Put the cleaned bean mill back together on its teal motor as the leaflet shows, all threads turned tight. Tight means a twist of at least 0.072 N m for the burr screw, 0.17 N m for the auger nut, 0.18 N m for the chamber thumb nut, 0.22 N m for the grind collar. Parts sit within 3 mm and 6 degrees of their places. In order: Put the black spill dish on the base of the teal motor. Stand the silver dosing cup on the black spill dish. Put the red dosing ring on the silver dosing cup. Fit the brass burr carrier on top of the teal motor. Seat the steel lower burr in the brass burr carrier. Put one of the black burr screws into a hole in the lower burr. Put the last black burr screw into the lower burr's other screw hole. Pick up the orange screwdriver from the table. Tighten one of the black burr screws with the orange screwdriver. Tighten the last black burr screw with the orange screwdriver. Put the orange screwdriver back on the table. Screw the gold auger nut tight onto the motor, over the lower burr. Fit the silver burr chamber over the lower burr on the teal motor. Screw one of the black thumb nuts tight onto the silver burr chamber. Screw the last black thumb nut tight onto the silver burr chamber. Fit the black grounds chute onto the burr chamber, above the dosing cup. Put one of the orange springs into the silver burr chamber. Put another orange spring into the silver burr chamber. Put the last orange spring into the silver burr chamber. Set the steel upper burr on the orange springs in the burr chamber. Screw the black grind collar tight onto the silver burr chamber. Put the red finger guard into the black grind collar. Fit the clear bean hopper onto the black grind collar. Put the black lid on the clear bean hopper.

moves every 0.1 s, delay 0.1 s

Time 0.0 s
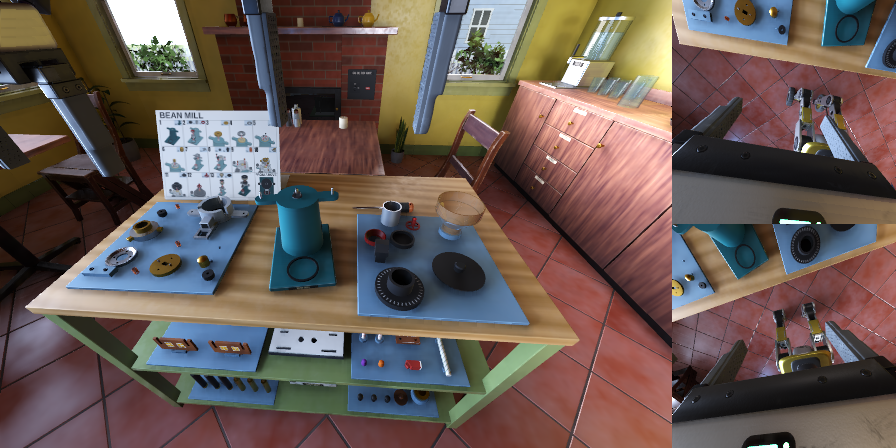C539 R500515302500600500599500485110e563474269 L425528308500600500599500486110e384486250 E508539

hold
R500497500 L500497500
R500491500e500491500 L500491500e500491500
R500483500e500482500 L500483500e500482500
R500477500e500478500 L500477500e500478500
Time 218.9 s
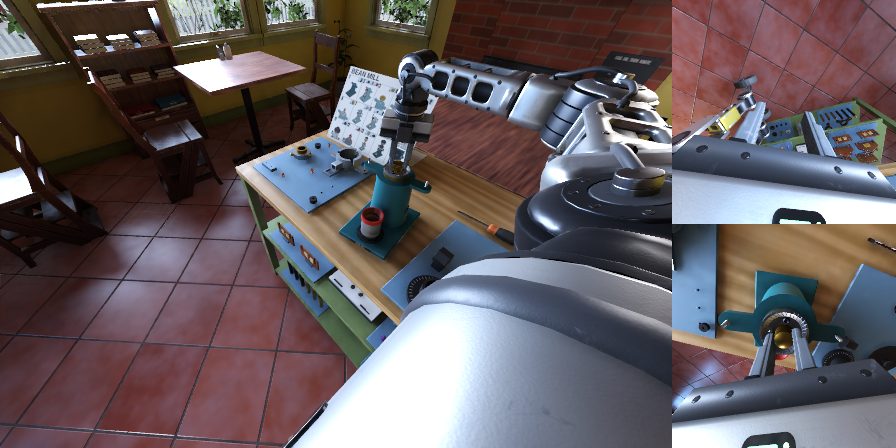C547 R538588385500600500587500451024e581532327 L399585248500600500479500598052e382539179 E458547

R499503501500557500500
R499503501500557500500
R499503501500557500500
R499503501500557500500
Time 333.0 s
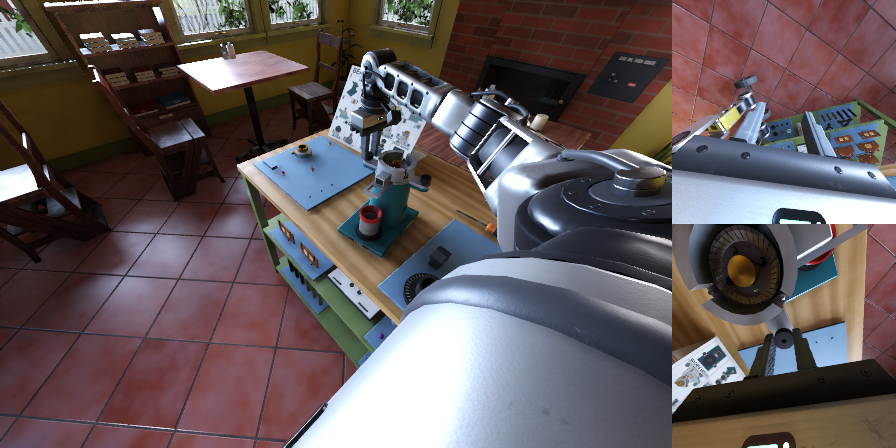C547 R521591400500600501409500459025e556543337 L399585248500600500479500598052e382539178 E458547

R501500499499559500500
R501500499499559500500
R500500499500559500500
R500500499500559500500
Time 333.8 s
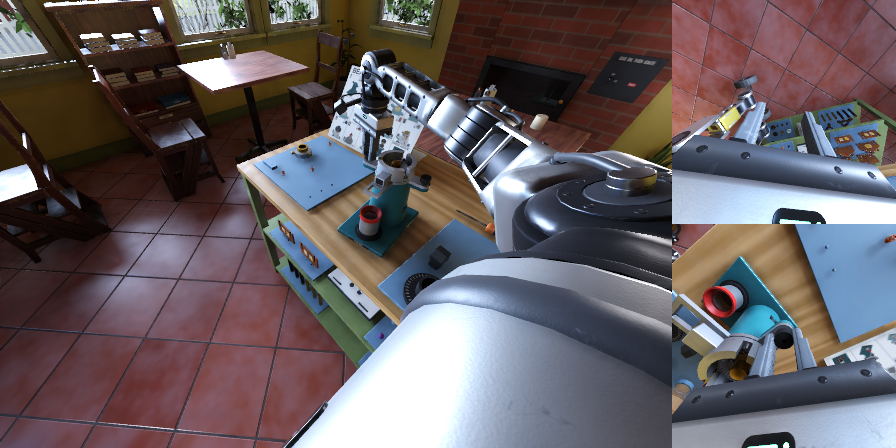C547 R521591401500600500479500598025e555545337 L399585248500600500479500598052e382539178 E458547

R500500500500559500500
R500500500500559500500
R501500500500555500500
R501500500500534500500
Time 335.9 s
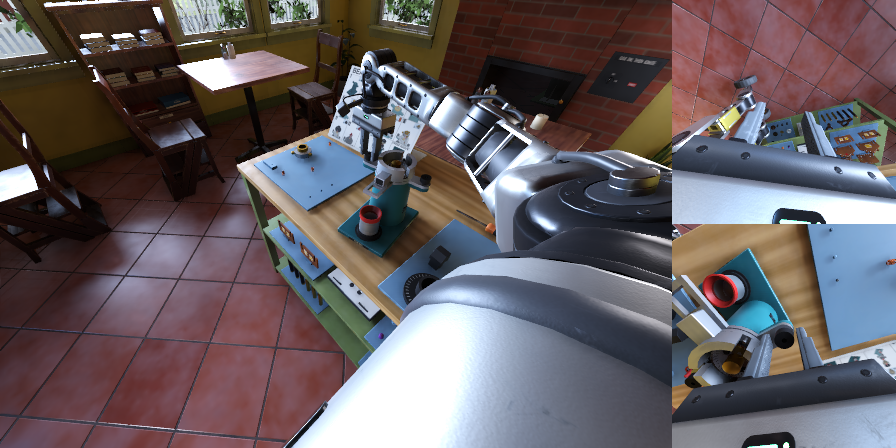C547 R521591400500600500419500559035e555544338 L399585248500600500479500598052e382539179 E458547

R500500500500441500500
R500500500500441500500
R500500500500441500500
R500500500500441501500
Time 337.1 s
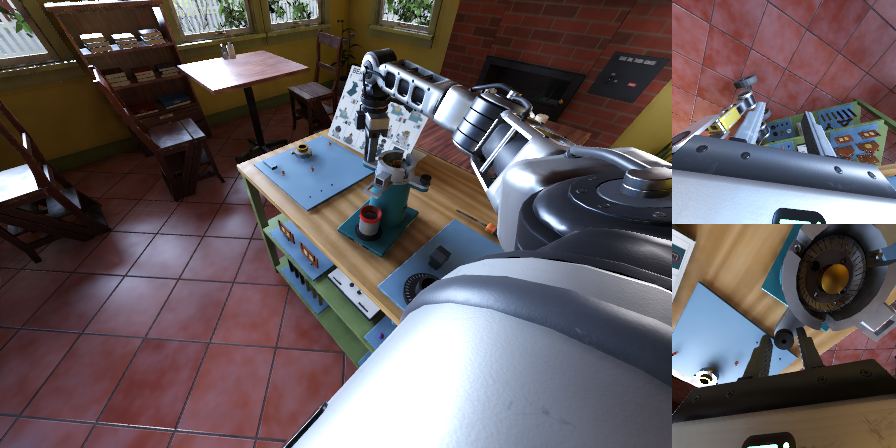C547 R521591401500600500535500406035e557540338 L399585248500600500479500598052e382539179 E458547

R499500500500441501500
R499500500500441500500
R500500500500441500500
R500500500500441500500
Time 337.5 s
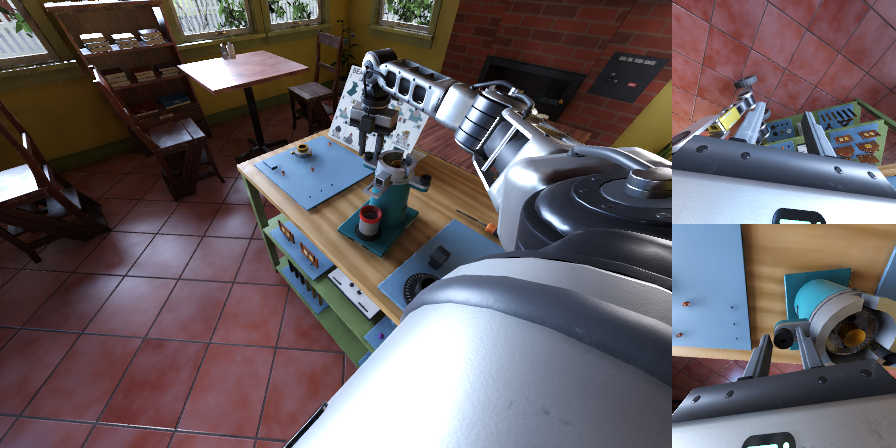C547 R521591401500600500595500468035e557539338 L399585248500600500479500598052e382539179 E458547

R500500500500446500479
R500500500500466500500
R500500500500488500500
hold
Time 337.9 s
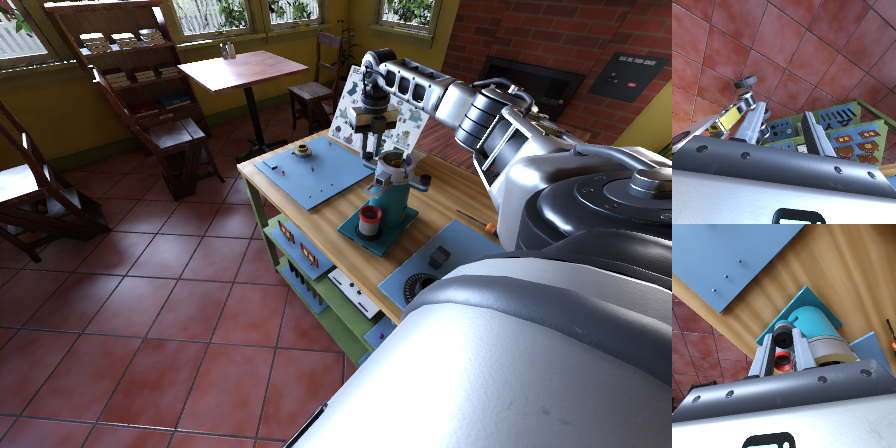C547 R521591401500600500595501531025e557539338 L399585248500600500479500598052e382539179 E458547

hold
hold
R501500500500525500500
R501500500500550500500
R501500500500558500500
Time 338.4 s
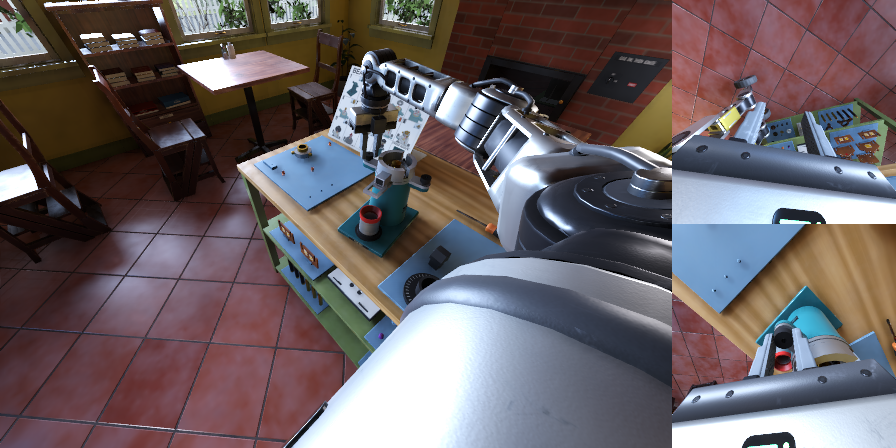C547 R521591401499600500600501506025e557539338 L399585248500600500479500598052e382539179 E458547

R501500500500559500500
R501500500500560500500
R501500500500560500500
R501500500500559500500
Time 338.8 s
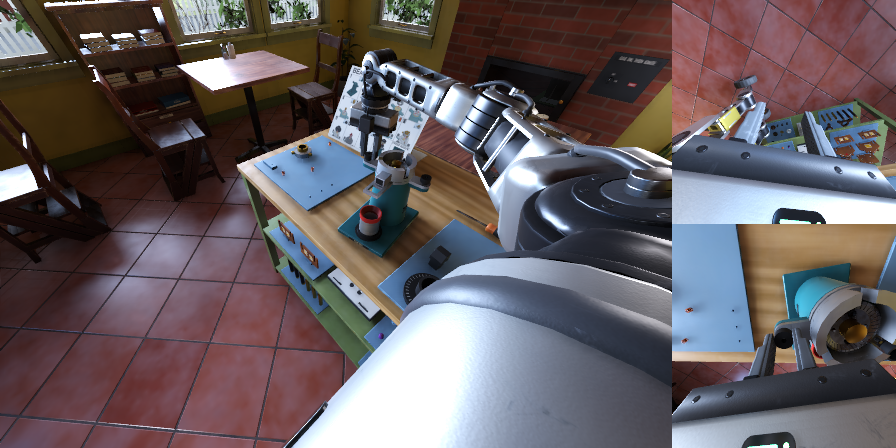C547 R521591401499600500558501419025e557540338 L399585248500600500479500598052e382539179 E458547

R501500500499559500500e498505499
R501500500499559500500
R501500500499560500500
R501500499499560500500
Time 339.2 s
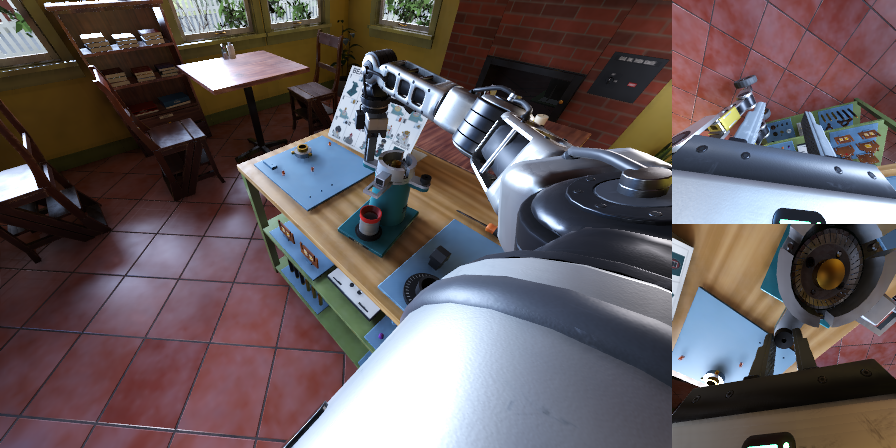C547 R521591401499600500484500401025e557542338 L399585248500600500479500598052e382539179 E458547

R501500499499559500500
R501500499499559500500
R501500499499560500500
R501500499499560500500
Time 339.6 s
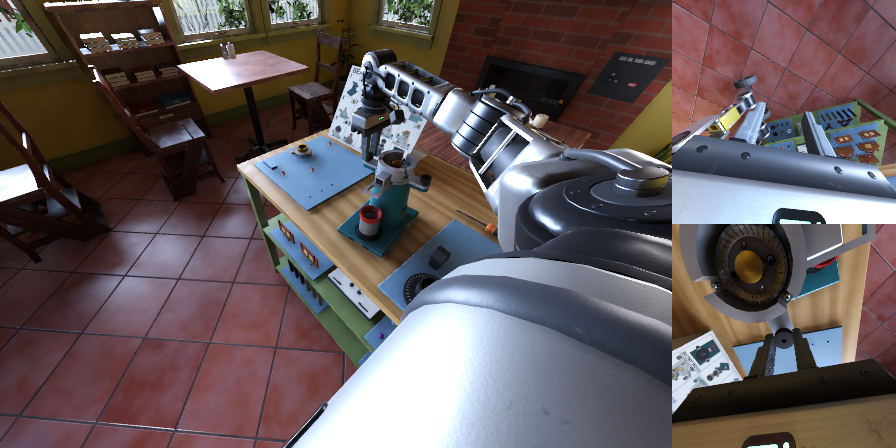C547 R521591400500600501413500450025e556542337 L399585248500600500479500598052e382539178 E458547

R501500499499560500500
R500500501500561500500
R501500501500561500500
R501500500500561500500
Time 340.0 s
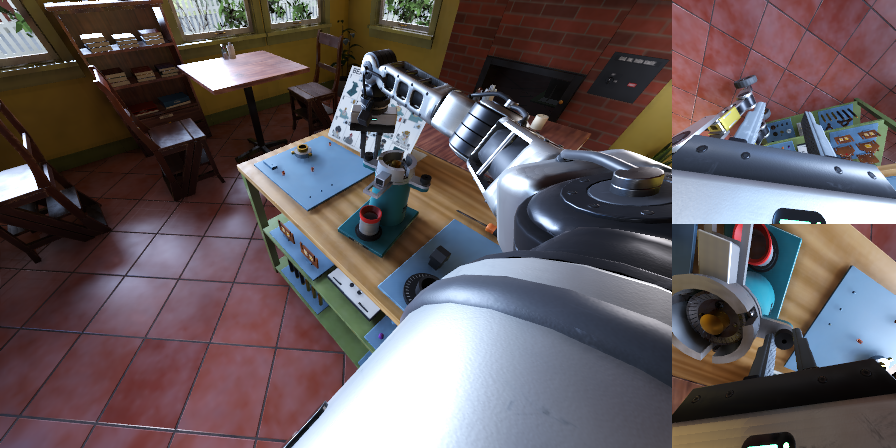C547 R521591400500600500407500536025e556543337 L399585248500600500479500598052e382539179 E458547

R501500500499561499500
R501500500499560499500
R501500500500561500500
R500500500500561500500
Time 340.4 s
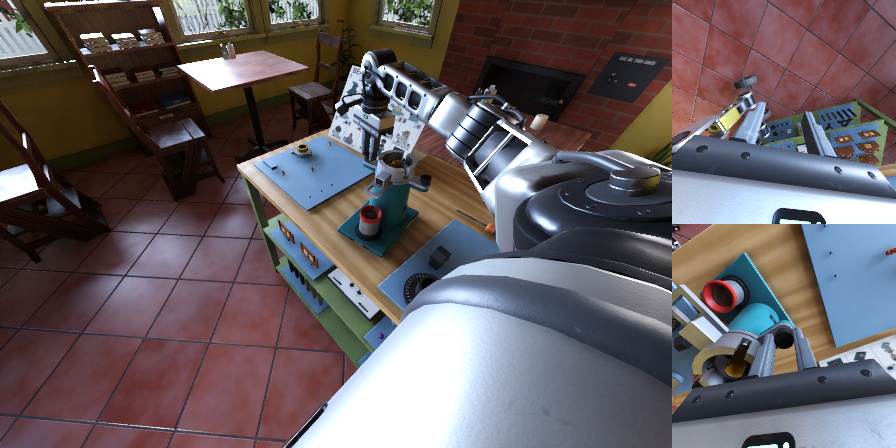C547 R521591401500600500481500598025e555545337 L399585248500600500479500598052e382539179 E458547

R500500500499557500500e495506500
R499500500500536500500
hold
R500500500500503500500
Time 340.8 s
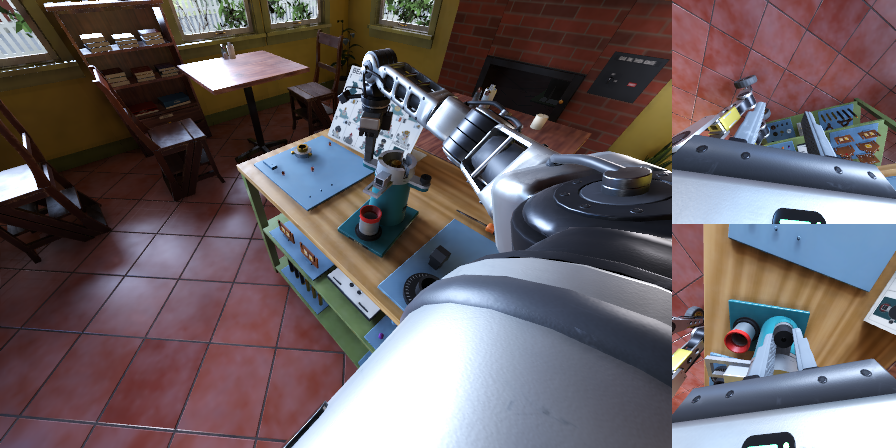C547 R521591400500600500534500594024e554546337 L399585248500600500479500598052e382539179 E458547

hold
R500500500500502500513
hold
hold
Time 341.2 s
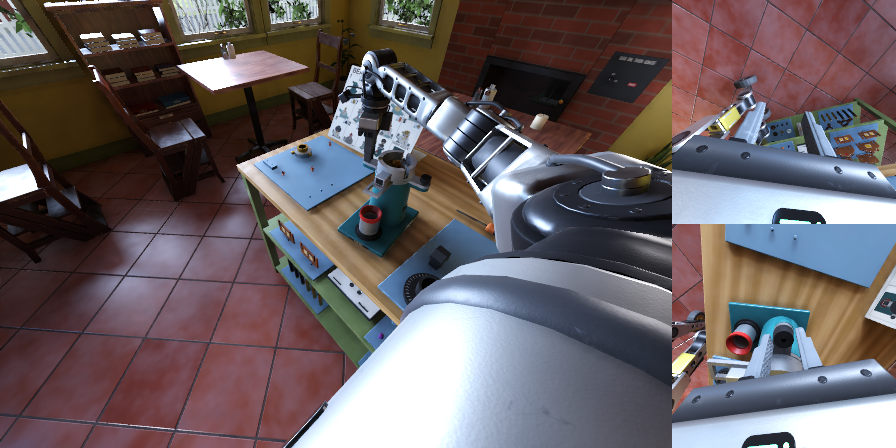C547 R521591401500600500535500594037e554546337 L399585248500600500479500598052e382539179 E458547

hold
R499500500
hold
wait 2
R500490500
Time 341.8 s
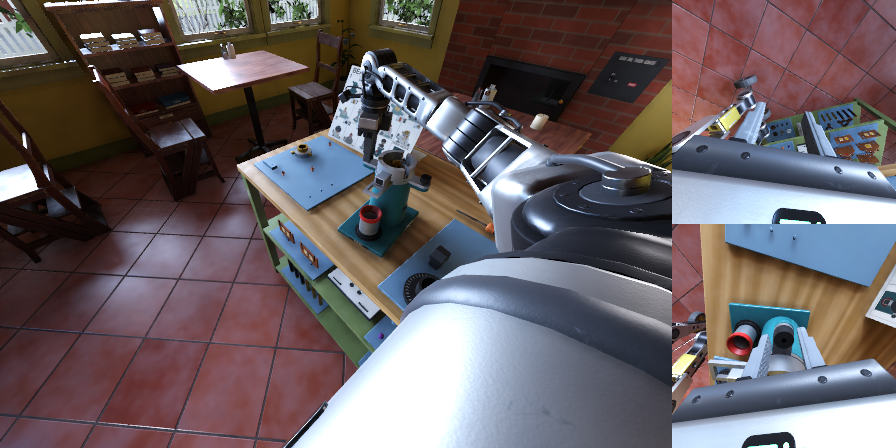C547 R521591401500600500535500594037e554546337 L399585248500600500479500598052e382539179 E458547

R501479499500497500500
R507474492500486500500
R513475483500473500500
R520480473500458500500
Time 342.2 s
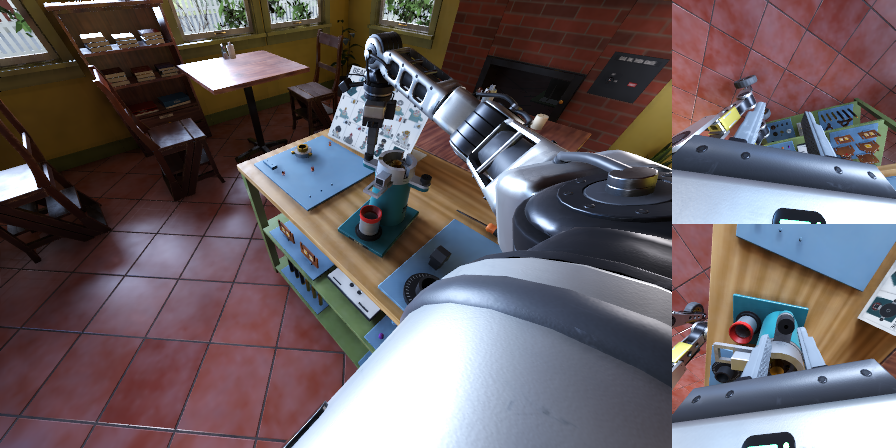C547 R525580395500600500507500600037e560543336 L399585248500600500479500598052e382539179 E458547

R525487466500447500515
R527493463499442500500
R527497462499441500500
R527499462499441500500
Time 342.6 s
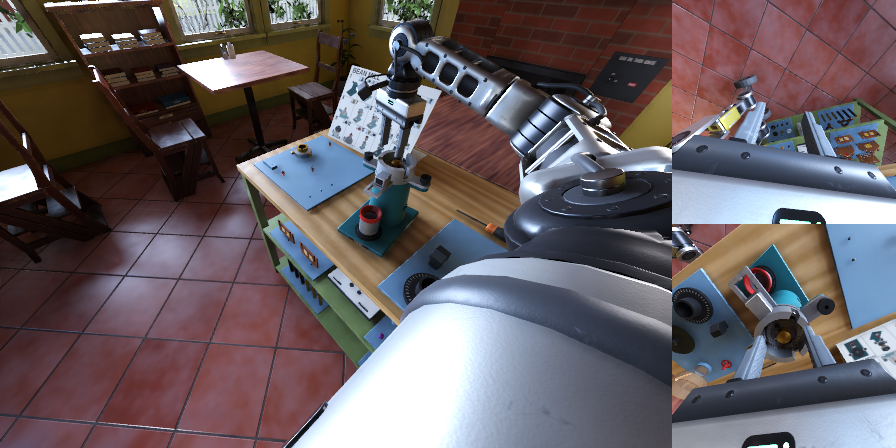C547 R535577381500600501436500577052e581536327 L399585248500600500479500598052e382539178 E458547

R528500462499441500500
R527503462499441500500
R527507462499441501500
R526512464499442501500e519460465
